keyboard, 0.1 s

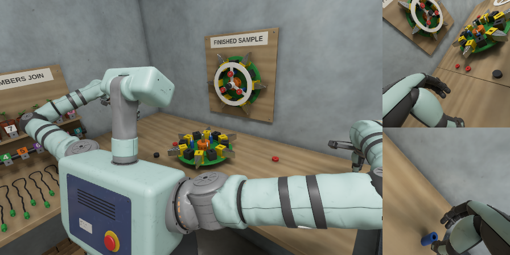R 494 455 544, 0 100 0, 69 0 73, 33, tips 12 17 105, 20 62 106, 5 62 105. L -344 343 936, 0 100 -1, -90 0 -43, 49, tips 13 -9 104, 20 -70 105, 5 -70 105. Base. Camera 1363, -4 41 91, 99 11 0

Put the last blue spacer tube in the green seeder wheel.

R> a1 f7 s1 x11 thumb 0 1 0 index 0 -1 0 middle 0 -1 0 L> x1
